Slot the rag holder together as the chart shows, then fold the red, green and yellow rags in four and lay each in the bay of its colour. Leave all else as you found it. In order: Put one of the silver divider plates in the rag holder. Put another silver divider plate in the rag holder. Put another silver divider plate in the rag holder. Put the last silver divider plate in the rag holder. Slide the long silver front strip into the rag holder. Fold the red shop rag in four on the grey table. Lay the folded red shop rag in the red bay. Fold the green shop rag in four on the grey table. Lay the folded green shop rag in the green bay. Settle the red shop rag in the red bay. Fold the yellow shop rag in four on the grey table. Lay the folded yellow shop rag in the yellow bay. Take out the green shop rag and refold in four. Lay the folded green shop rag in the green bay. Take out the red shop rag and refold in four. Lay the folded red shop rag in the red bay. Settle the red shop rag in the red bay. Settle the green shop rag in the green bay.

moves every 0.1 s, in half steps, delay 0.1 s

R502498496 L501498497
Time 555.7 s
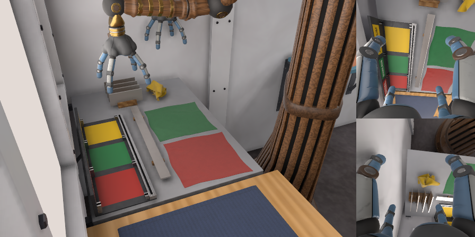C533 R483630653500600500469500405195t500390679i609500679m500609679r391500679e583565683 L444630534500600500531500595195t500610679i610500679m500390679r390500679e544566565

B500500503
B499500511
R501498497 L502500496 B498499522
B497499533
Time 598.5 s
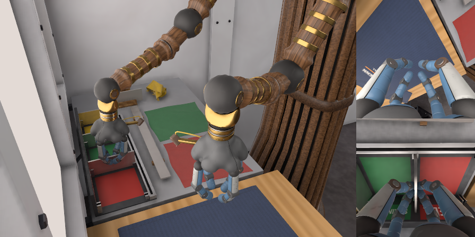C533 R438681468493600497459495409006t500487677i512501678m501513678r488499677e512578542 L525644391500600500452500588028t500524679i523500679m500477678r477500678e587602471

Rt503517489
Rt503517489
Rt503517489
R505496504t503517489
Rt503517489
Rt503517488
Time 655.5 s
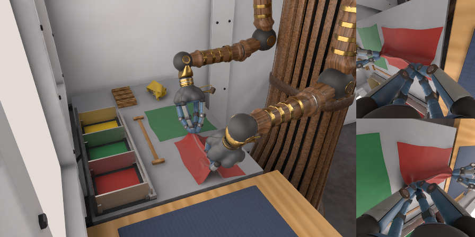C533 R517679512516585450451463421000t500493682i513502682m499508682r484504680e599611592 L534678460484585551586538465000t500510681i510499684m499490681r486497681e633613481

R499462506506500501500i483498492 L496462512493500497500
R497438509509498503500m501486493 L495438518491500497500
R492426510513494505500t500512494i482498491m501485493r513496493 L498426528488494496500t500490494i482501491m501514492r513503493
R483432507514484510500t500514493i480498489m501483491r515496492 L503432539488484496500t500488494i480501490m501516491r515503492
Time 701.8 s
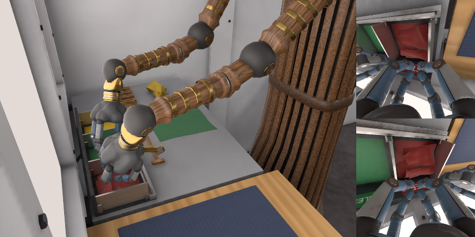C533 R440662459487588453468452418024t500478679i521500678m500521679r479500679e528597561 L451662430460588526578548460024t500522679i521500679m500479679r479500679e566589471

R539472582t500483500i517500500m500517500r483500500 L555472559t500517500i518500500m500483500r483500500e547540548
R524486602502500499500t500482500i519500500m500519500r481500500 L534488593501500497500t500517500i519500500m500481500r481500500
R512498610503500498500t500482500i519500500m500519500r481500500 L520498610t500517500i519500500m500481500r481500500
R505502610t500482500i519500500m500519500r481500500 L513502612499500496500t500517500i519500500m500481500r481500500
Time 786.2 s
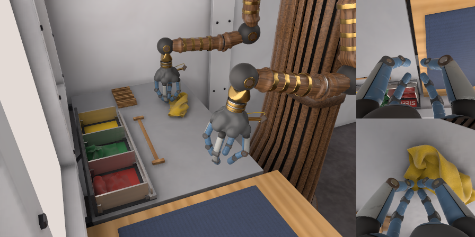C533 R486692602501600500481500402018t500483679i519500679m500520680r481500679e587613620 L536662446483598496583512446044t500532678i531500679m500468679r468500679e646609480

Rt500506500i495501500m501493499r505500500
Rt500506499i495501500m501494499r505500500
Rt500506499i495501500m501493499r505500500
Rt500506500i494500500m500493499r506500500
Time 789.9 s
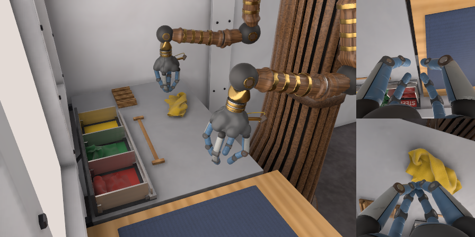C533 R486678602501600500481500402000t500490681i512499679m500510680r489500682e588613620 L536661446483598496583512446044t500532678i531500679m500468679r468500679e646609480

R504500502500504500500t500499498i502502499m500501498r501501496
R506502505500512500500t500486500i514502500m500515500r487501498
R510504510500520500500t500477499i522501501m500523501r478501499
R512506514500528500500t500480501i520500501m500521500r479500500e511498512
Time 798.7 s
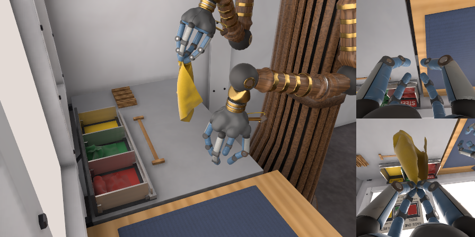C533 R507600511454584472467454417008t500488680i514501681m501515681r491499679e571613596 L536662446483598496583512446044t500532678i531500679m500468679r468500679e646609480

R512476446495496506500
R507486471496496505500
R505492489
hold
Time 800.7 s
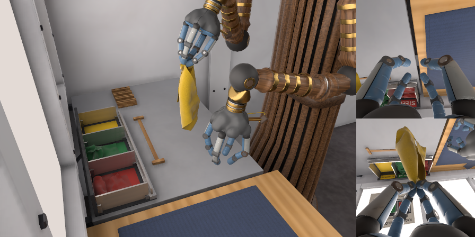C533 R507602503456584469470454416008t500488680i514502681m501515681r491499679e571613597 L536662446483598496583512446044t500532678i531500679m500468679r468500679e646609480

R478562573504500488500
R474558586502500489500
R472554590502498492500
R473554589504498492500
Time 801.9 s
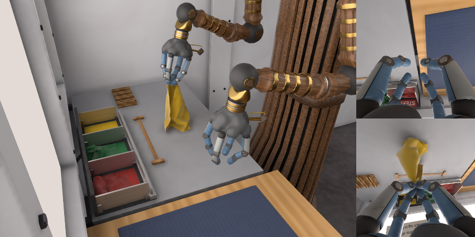C533 R491645554477594476463468413008t500488680i514502681m501515681r491499679e593612622 L536662446483598496583512446044t500532678i531500679m500468679r468500679e646609480

R482574573505500489500
R481574571505500489500
R482576570505500489500
R483578567505500489500
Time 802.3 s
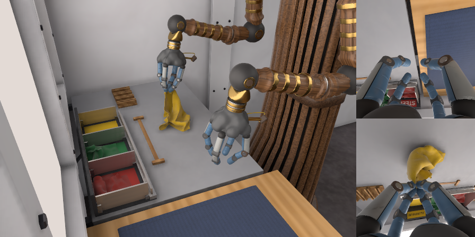C533 R487662570485597479461474412008t500488680i514502681m501515681r491499679e593612622 L536661446483598496583512446044t500532678i531500679m500468679r468500679e646609480

R484578569508500490500
R482574570510500490500
R482570570514500493500
R484562565518500495500
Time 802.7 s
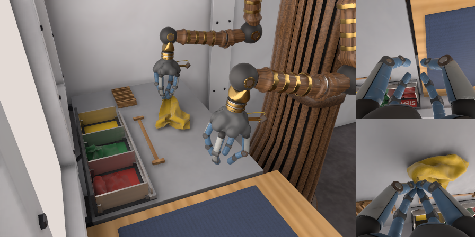C533 R483680585493599484459483410008t500488680i514502681m501515681r491499679e588612619 L536661446483598496583512446044t500532678i531500679m500468679r468500679e646609480

R487550555521500498500
R490532538516500499500
R497518524512502499500
R499506513
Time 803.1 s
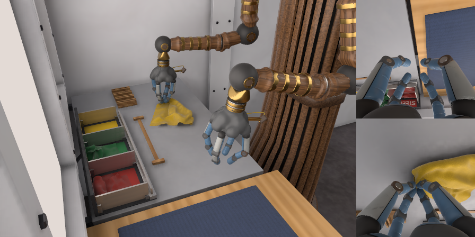C533 R480690596496600496459495409008t500488680i514502681m501515681r491499679e585613618 L536661446483598496583512446044t500532678i531500679m500468679r468500679e646609480

hold
hold
hold
hold
hold
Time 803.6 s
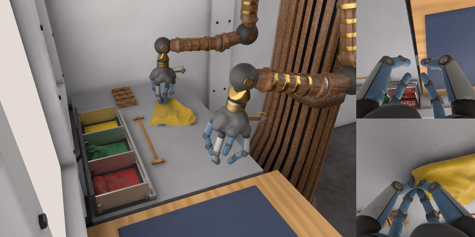C533 R480690597496600498459496409008t500488680i514502681m501515681r491499679e585613618 L536662446483598496583512446044t500532678i531500679m500468679r468500679e646609480

R502500499
R501500497
hold
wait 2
R501498502496500501500 L495500511i501500500m500499500r499500500
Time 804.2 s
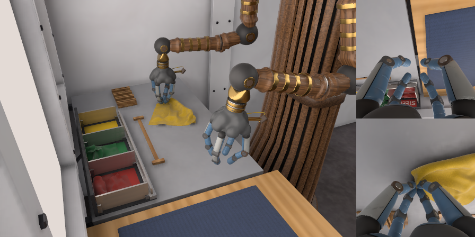C533 R479690596496600498459496409008t500488680i514502681m501515681r491499679e584613618 L536661446483598496583512446044t500532678i531500679m500468679r468500679e646609480

R500496500488498501500 L485500525500502500500
R497494499479498497500 L471502546501504497500
R496492501471500496500 L460506566499506496500
R494490502466500497500 L450508580499508496500
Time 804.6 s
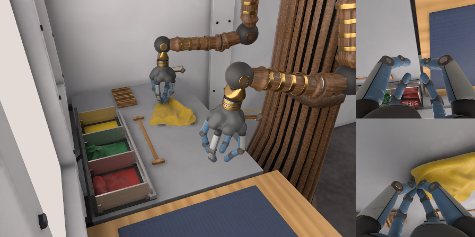C533 R479689596497599487459486410008t500488680i514502681m501515681r491499679e584613617 L531662453484599496582511445045t500532678i532500679m500468679r468500679e641610481

R496490501469500497500 L445506586499508496500
R498494501476500500500i475498485 L444506589499508496500
R500494500483500500500 L443506590501510497500
L444508589502510496500
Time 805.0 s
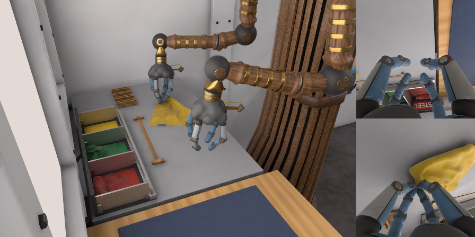C533 R478688595499594467459469414008t500488680i514501682m501515681r491499679e583613617 L519664472488599497579508439045t500532678i532500679m500467679r468500679e628613486

L444508589501508494500
L444508589499508496500
L444508589501508497500
L443508587501508497500
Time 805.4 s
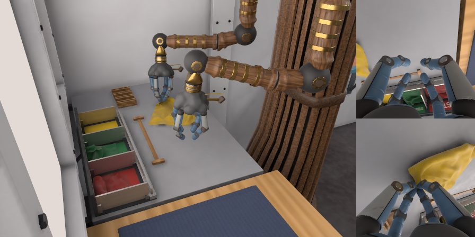C533 R478687595499594465459467415008t500488680i514501682m501515681r491499679e583613617 L506666492491600498575505434045t500532678i532500679m500467679r467500679e613613495

L443506587501510497500
L444506589501510497500
L446506588502508496500
L445506586502508496500e430482557
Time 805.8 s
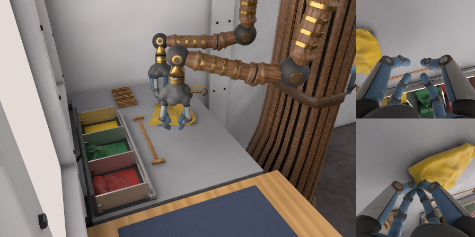C533 R478688595499594465459468415008t500488680i514501682m501515681r491499679e583613617 L493669511494600499571503429045t500532678i532500679m500467679r467500679e598611505

L445506586501508497500
R502498499 L446508590501510497500
L445508586501508497500
L449514585501508497500
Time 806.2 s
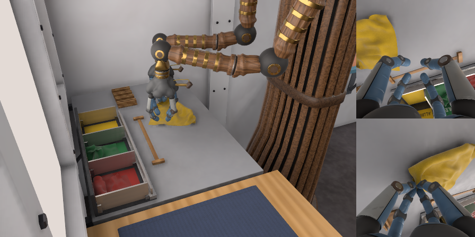C533 R478688595499594465459468415008t500488680i514501682m501515681r491499679e583613617 L480671531498600499566501425045t500532678i532500679m500467679r467500679e582605517

L456522581501508497500
L473536567
L489548551501502502500
L501544533
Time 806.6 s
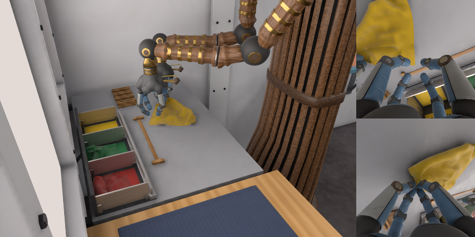C533 R478688595499594465459468415008t500488680i514501682m501515681r491499679e583613617 L471678547501600499563498422045t500532678i532500679m500467679r467500679e572598524

L505528518
L506514505
hold
hold
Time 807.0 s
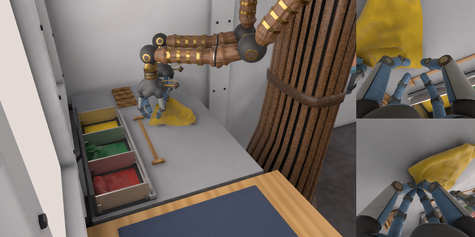C533 R478688595499594465459468415008t500488680i514502682m501515681r491499679e583613617 L471683551500600499562499422045t500532678i532500679m500467679r467500679e571598525

hold
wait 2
R503498498
hold
hold
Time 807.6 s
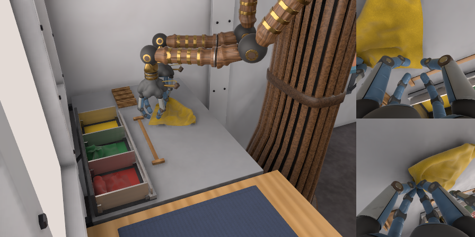C533 R478688595499594465459467415008t500488680i514502682m501515681r491499679e583613617 L471683551500600500562500422045t500532678i532500679m500467679r467500679e572598525

hold
L503506498
L504516499
L503528501
L503534501
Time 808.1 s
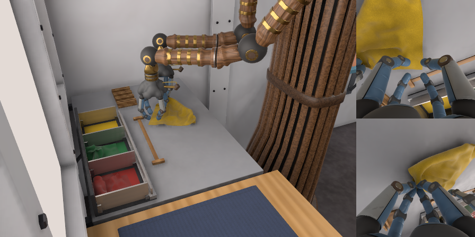C533 R478688595499594465459467415008t500488680i514502682m501515681r491499679e583613617 L472686551500600500562499422045t500532678i532500679m500467679r467500679e571598525

L503528501
L502518499
L502508499
hold
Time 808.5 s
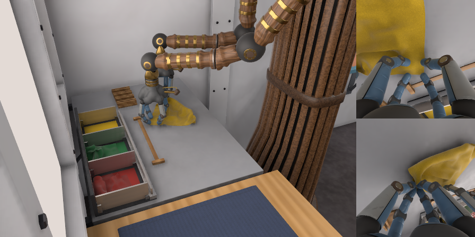C533 R478688595499594465459467415008t500488680i514502682m501515681r491499679e583613617 L472692551500600499562499422045t500532678i532500679m500467679r468500679e570597525

hold
Lt500496500i495500500m500505500r504500500
hold
Lt500496500m500505500r504500500
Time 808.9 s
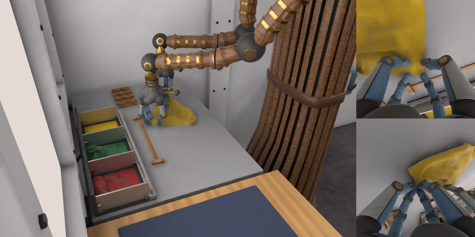C533 R478688595499594465459467415008t500488680i514502682m501515681r491499679e583613617 L472692551500600500562500422039t500529679i529500679m500470679r470500679e570597525

Lt500496500i495500500m500505500r504500500
Lt500496500i495500500m500505500r504500500
Lt500496500i495500500m500505500r504500500
Lt500496500i495500500m500505500r505500500
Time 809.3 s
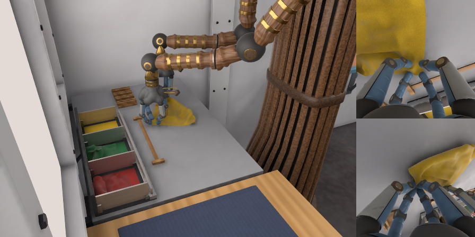C533 R478688595499594465459467415008t500488680i514502682m501515681r491499679e583613617 L472692551500600500562500422029t500524679i524500679m500476679r474500679e570597525

Lt500496500i495500500m500505500r505500500
Lt500496500i495500500m500505500r505500500
Lt500496500i495500500m500506500r505500500
Lt500496500i495500500m500506500r505500500
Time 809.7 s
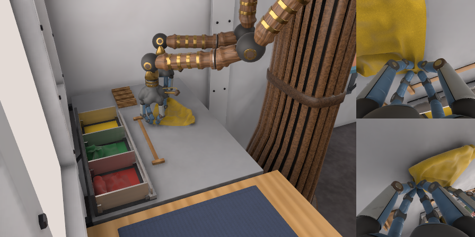C533 R478688595499594465459467415008t500488680i514502682m501515681r491499679e583613617 L472692551500600500562500422019t500519679i518500679m500481679r480500679e570597525

Lt500496500i495500500m500506500r505500500
Lt500496500i494500500m500506499r505500500
Lt500496500i494500500m500507499r505500500
Lt500495500i494500499m500507499r506500499
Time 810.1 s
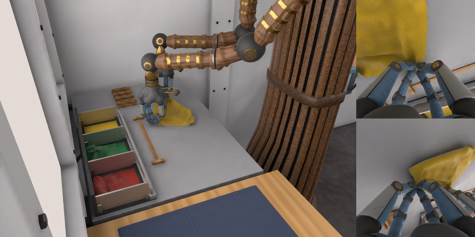C533 R478688595499594465459467415008t500488680i514502682m501515681r491499679e583613617 L471692551500600500562500422010t500515679i514500680m500486680r484500680e570597525

L503502498t500495500i498500499m500508499r507500499
Lt500494500m500507499r505499499
Lt500497498i493499497m500507496r506499497
Lt500493496i487499494m500512493r511499494
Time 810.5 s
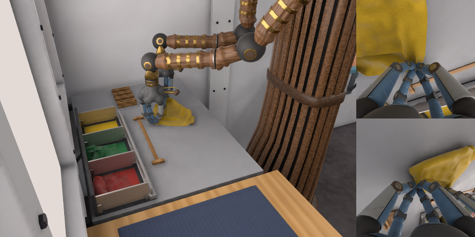C533 R478688595499594465459467415008t500488680i514502682m501515681r491499679e583613617 L471691551500600500562500422006t500513681i515501681m500487682r485501681e570597525

Li486499494m500513493
hold
hold
R503486498 Lt500490495i483499492m500517491r516499492
R503474498 L503500498t500486492i477499487m500523486r522499488
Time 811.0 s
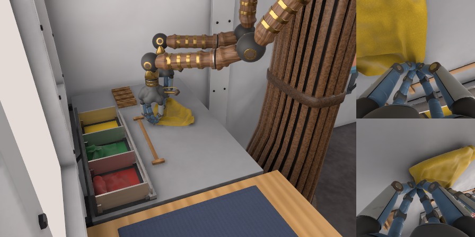C533 R478687595499594465459467415008t500488680i514502682m501515681r491499679e583613617 L471691551500600500562500422005t500513680i513501681m500488682r485501681e570597525

R502470499 L503490498t500485492i476499486m500525485r523499487
R503472501 L503478498r523499486
R503482501 L503460498e506500508
L503448501
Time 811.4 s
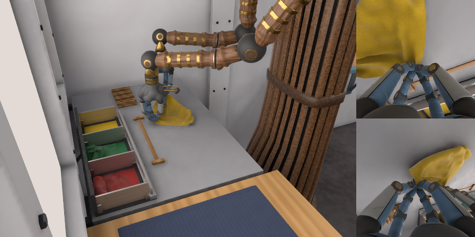C533 R478681595499594465459468415008t500488680i514502682m501515681r491499679e583613617 L472687551500600500562500422001t500508678i511501681m499487682r488502680e571598525

L503452501
L503466498
L502482499
L502494499
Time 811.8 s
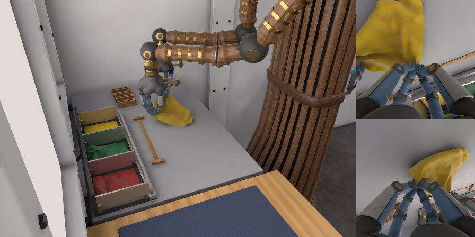C533 R478681595499594465459467415008t500488680i514502682m501515681r491499679e583613617 L472679551500600500562500422001t500508678i511501681m499487682r488502680e573598526

hold
hold
R502490499500504500500 L506492498504498502500
R499480498500508500500 L508484497508494504500
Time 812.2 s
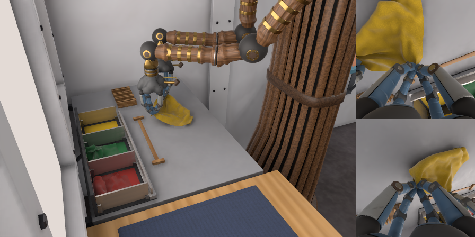C533 R478681595499594465458468415008t500488680i514502682m501515681r491499679e583613617 L472679551500600501563501422001t500508678i511501681m499487682r488502680e573599525

R494468499503516501500 L514474495513490508500
R490456500503524501500 L518462495520486511500
R487442492504526502500 L523450484523482513500
R484432480502522503500 L524442471523480516500
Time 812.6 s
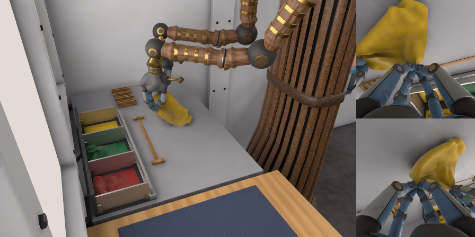C533 R475672595492594467445469423008t500488680i514501682m501515681r491499679e585613617 L475671550491599513570516430001t500508678i511501681m499487682r488502680e584605520

R482426459502510506500 L524434454516480516500
R481426440501496509500 L522428439510480515500
R482428428501486512500 L518428430506480513500
R481428423499482513500 L517430425501480512500
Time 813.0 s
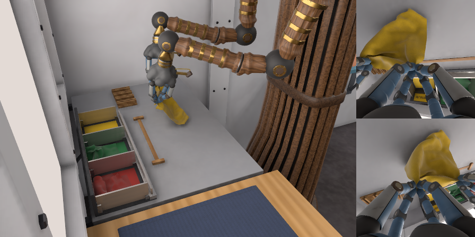C533 R471656583486594468447466422008t500488680i514501682m501515681r491499679e581613615 L479655538477595518577530443001t500508678i511501681m499487682r488502680e596610510

R483428425499480513500 L514430425501480512500
R484428426499482513500 L511428427501482512500
R485426425498486511500 L508428427498486511500
R486428427496488512500 L505428429496490512500
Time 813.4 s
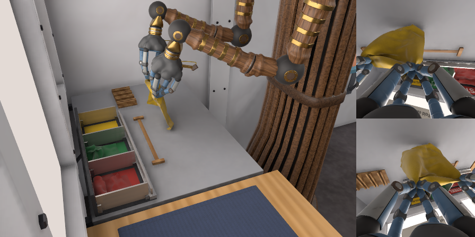C533 R466640566482592466461461417008t500488680i514502681m501515681r491499679e574613611 L480640522466593514581537454001t500508678i511501681m499488682r488502680e602612504

R486434434497492514500 L500434437498492511500
R488442443498494511500 L499442445498494511500
R493458461497496507500 L497458461498496508500
R494474477498498504500 L500474476498498504500
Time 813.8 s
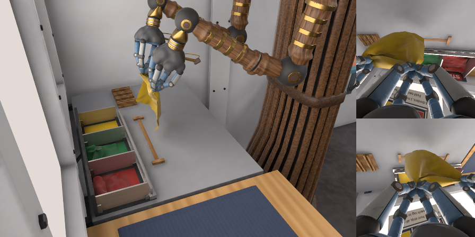C533 R463628554477590463468457415007t500488680i514502681m501515680r492499679e568613606 L480628510458590512579543457001t500508678i511501681m499488682r488502680e602612502

R500488490 L500488490
hold
R503498501 L503498501
hold
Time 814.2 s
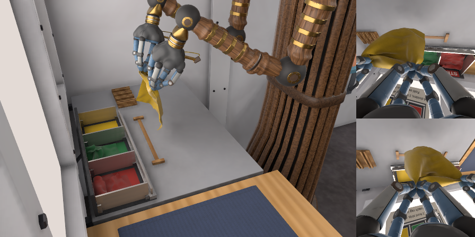C533 R463626553476590463469457415007t500488680i514502681m501515680r492499679e568613606 L480626509458590511579543457001t500508678i511501681m499488682r488502680e602612502

hold
hold
hold
hold
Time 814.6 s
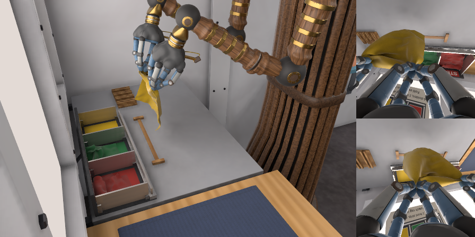C533 R463626553476590463469457415007t500488680i514502681m501515680r492499679e568613606 L480626509458590511579543457001t500508678i511501681m499488682r488502680e602612502

hold
hold
hold
hold
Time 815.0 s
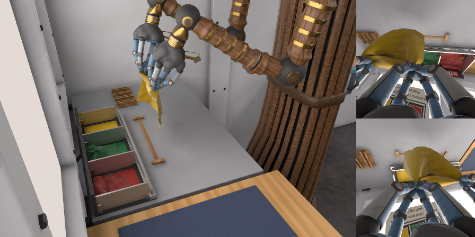C533 R463626553476590463469457416007t500488680i514502681m501515680r492499679e568613606 L480626509458590511579543457001t500508678i511501681m499488682r488502680e602612502

hold
L503500501501500502500
hold
hold
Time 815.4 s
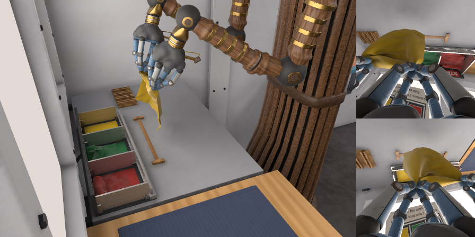C533 R463626553476590463469457416007t500488680i514502681m501515680r492499679e568613606 L480626509457590511579543457001t500508678i511501681m499488682r488502680e602612502

hold
R508506502 L508506502
R516518506 L518518505501500497500
R531538510502500499500 L531536510502500496500
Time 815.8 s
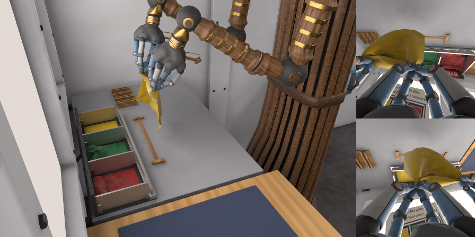C533 R464628553476590463469457415007t500488680i514502681m501515680r492499679e570613607 L481628510458590511580543457001t500508678i511501681m499488682r488502680e604612501

R545554516504500495500 L543554514504500495500
R554566519503500493500 L555568516504500495500
R561574522503500493500 L562574520503500493500
R565576524503500493500 L565574524504500492500
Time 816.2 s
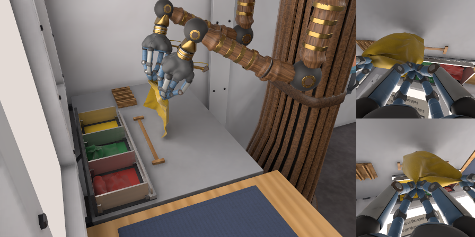C533 R475643558480592465467460414007t500488680i514502681m501515680r492499679e582613615 L492643514462592513581540458001t500508678i511501681m499488682r488502680e616613493

R566574525503500491500 L566574523504500492500e555498453
R566572525503500491500 L566574523504500492500e551496451
R566572523503500491500 L566572523505500489500
R567572524503500491500 L569570523505500489500
